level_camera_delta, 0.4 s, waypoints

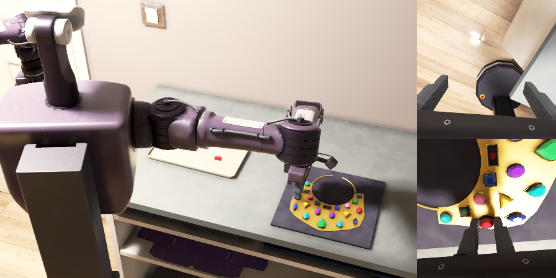R 222 1289 1343, 0 100 0, -35 0 -93, 20. L -542 1120 1567, 0 100 0, 100 0 0, 110. Base. Camera 1320, -2 63 78, 100 3 0

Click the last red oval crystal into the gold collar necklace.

R500508499500500500480 L499500500500500500500 B500500500
